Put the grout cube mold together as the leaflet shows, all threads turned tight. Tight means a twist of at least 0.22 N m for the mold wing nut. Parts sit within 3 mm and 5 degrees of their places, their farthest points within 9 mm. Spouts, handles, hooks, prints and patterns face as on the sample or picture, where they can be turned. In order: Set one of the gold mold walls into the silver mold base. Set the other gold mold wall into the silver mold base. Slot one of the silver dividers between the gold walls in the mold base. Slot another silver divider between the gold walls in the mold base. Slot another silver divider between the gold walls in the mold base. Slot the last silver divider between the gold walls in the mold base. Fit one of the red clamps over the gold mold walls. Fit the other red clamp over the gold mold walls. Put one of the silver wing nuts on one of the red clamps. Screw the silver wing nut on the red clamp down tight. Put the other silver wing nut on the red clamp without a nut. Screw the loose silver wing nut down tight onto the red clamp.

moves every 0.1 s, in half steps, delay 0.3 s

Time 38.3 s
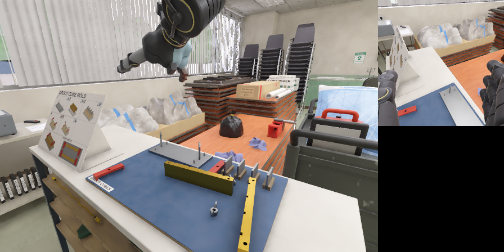C518 R473502400458537583590504544152t500408676i530590678m500590678r470590678e443391292

hold
R502498492500500502500t500503500i500497500m500497500r500497500
R504494480499498506500t500507500i500493500m500493500r500493500
R511486457495496513500t500510500i500490500m500490500r500490500
R515482436492492521500t500510499i500490499m500490499r500490499
R517478414491490527500t500509499i500490499m500490499r500490499
R519476396488488530500t500508500i500490500m500490500r500490500
R517474393486488532500t500507500i500489500m500489500r500489500
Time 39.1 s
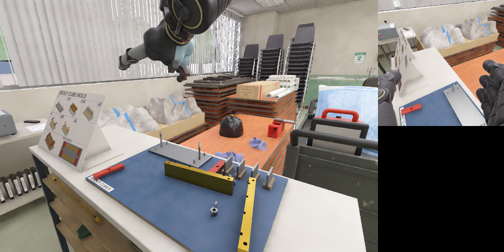C518 R475500392453536581588513546139t500418676i530579678m500579678r470579678e443390289

R513478403484488527500t500507500i500489500m500489500r500489500
R509486426487490522500t500507500i500488500m500488500r500488500
R506490448491494515500t500507499i500489500m500489500r500489500
R502494472496496509500t500508499i500489500m500489500r500489500
R500498488t500509499i500489500m500489500r500489500
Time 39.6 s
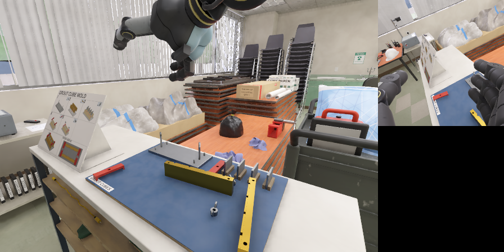C518 R478494368439531572578538549112t500428676i530563678m500563678r470563678e446391283

Rt500510500i500488500m500488500r500488500
R500500500t500510500i500488500m500488500r500488500
Rt500511500i500488500m500488500r500488500
Rt500510500i500488500m500488500r500488500
Rt500510500i500488500m500488500r500488500
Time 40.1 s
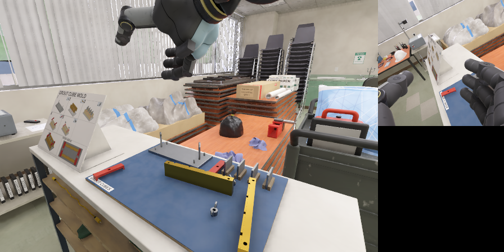C518 R479493364436530571576542550079t500442676i530544678m500544678r470544678e447391282

Rt500511500i500488500m500488500r500488500
Rt500512500i500495500m500495500r500495500
Rt500512500i500496500m500496500r500496500
Rt500512500i500498500m500498500r500498500
Rt500512500
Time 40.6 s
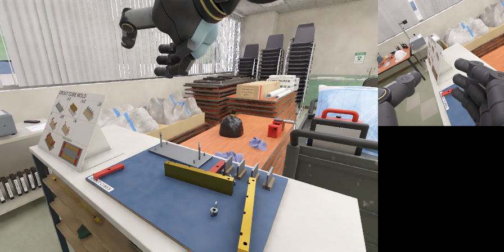C518 R479493364436530571575542550051t500455676i530530678m500530678r470530678e447391282

Rt500504499i500497499m500497499r500497499
Rt500501500i500499500m500499500r500499500
Rt500502500
R504508503496498497500t500504499i500499500m500499500r500499500
R509518506495494493500t500512497i500495499m500495499r500495499
R516536509493490484500t500501500i500501500m500501500r500501500
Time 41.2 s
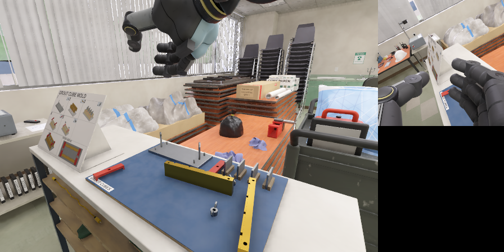C518 R479493364436530571575542550037t500467676i530527678m500527678r470527678e447391282

R522554513490484478500t500499501
R529570518485478471500t500497502
R535584521485476464500
R536592523485474460500
R535594521485474460500
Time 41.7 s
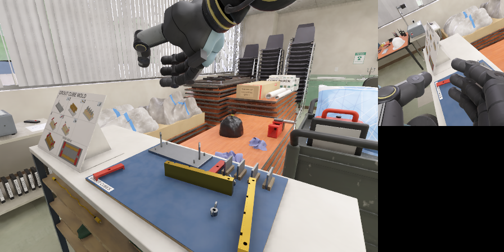C518 R483504366434545561575535556033t500470675i530527678m500527678r470527678e452395287

R535594521485474460500
R533596521488476459500
R531594520490476459500
R531594520492476460500
R531596520494476460500
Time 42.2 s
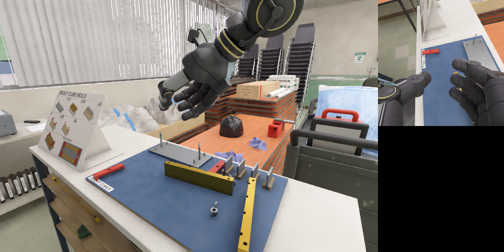C518 R493532372444574537568516571034t500470676i530528678m500528678r470528678e460402298

R529596520494476460500
R527588518495478462500
R524578515496482467500
R516560509497486475500
R509540506499492484500
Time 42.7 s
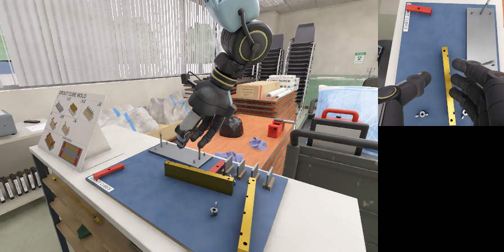C518 R501556376464590524554500584034t500470676i530528678m500528678r470528678e464409310

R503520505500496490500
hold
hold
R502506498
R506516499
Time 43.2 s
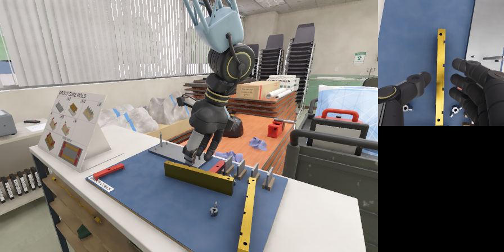C518 R503564378472594521549495587034t500470676i530528678m500528678r470528678e464411314

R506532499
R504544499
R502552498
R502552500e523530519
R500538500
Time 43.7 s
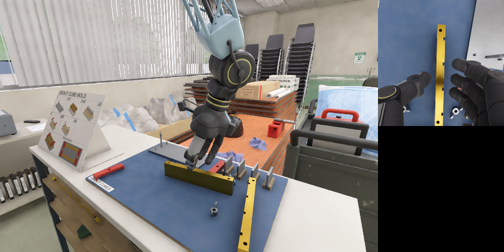C518 R504570377472594521549495587034t500470676i530528678m500528678r470528678e468415315

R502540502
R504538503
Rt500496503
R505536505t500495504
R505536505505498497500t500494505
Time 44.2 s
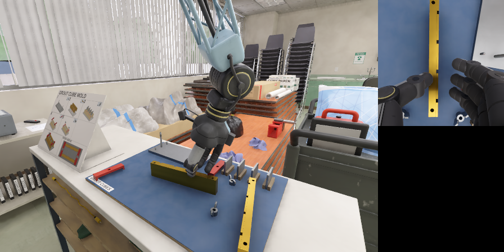C518 R503574377471594519549497587031t500474673i530528678m500528678r470528678e470418318

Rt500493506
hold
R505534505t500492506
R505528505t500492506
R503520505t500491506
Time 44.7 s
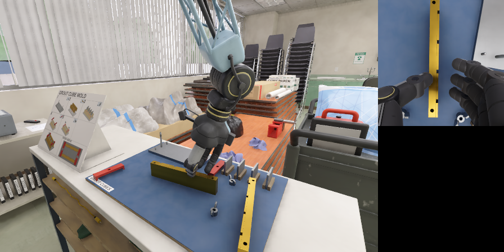C518 R504574377470594518549498587031t500473673i530528678m500528678r470528678e469418319

R502504502t500491506
R498486502
R483468503
R469454504
R458456504502498498500t500504497
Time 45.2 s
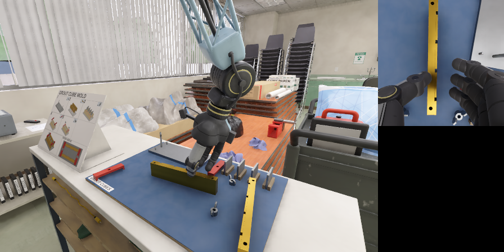C518 R504572377471594519549497587037t500467679i530528678m500528678r470528678e468416318

R454472505t500506496
R462490505
R471496504t500503498
hold
R494502501500498502500
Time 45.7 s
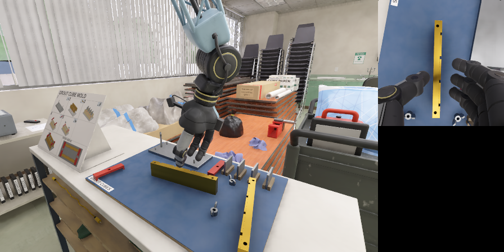C518 R495564378472594520548495588035t500469677i530528678m500528678r470528678e460408315

hold
hold
R500508498
R500516498
R500534498
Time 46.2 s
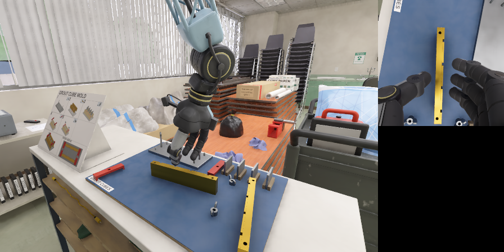C518 R493564379471594520547496588034t500470676i530528678m500528678r470528678e460408315

R500546498
R500554498
R500552500
R500538500
R500524500
